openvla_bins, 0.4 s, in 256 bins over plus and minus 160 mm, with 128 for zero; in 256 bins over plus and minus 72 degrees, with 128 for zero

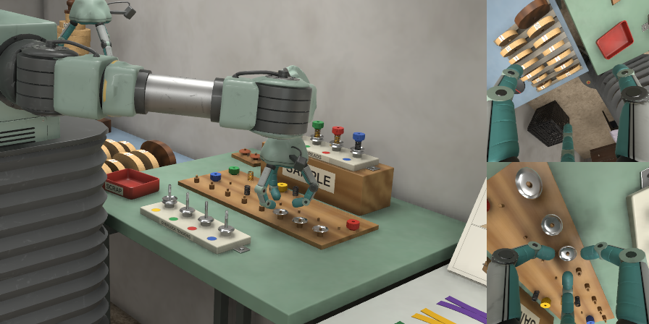R 76 86 1473, -4 95 30, -97 -11 21, 43, tips 0 -30 133, 26 14 133, -26 15 133. L -356 -236 1709, -4 95 30, 67 25 -70, 142, tips 0 82 147, 71 -41 147, -71 -41 147. Base. Camera 559, 4 -95 -30

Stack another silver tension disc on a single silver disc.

128 132 130 128 128 128 77 128 128 128 128 128 128 128 128 128 128 128 128 128 128 128 255 128 128 128 128 128 128 128 128 128 128 128 128
